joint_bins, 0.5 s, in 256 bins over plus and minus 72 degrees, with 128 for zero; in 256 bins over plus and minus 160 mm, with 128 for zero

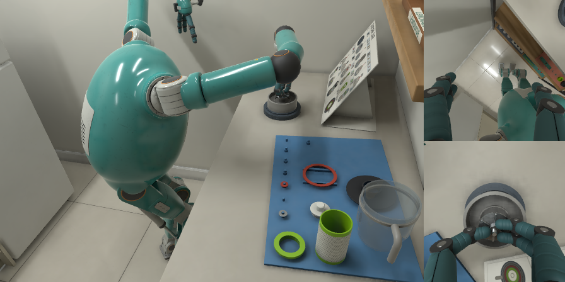R joints 116 53 -83 91 101 -86 27, 533 -110 80, -1 -1 -100, 82 57 -1, 7, tips 0 -14 129, 12 10 131, -12 11 130. L joints 154 95 -87 131 -45 101 -19, 287 236 278, 0 0 -100, 0 -100 0, 126, tips 0 75 145, 12 -74 147, -12 -74 147. Torso joints 416. Base. Camera -142 -1112 767, 27 75 -60, 91 -40 -9

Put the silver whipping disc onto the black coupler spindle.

128 128 128 128 128 128 128 20 128 123 130 128 134 131 128 134 131 128 128 128 128 128 128 128 255 128 128 128 128 128 128 128 128 128 128 128 128 128
